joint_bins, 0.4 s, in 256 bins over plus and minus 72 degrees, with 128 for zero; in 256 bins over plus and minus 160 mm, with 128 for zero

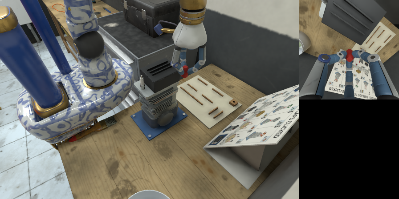R joints 85 6 28 108 -3 66 -57, 258 -328 305, 1 -1 -100, 100 2 1, 15, tips 0 -15 146, 14 8 146, -13 7 146. Torso joints 578. Base. Camera -60 -624 622, 35 58 -73, 83 -56 -4

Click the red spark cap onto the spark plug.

138 97 112 148 140 136 99 0 128 128 128 128 128 128 128 128 128 128 128 128 128
